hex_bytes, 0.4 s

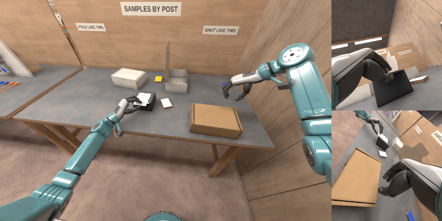R 312 321 411, 4 100 6, -84 0 54, 29, tips 15 25 125, 21 69 125, 4 68 126. L -151 415 466, 69 37 62, -8 89 -45, 11, tips 16 -33 125, 21 -59 125, 4 -59 125. Base. Head 8 45. Camera 1274, 0 71 71, 100 0 0

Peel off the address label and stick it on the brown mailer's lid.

800800800800800800B23800800800800800800800800800800800800800800800FE88027B08058008588057F380A803800800800800800
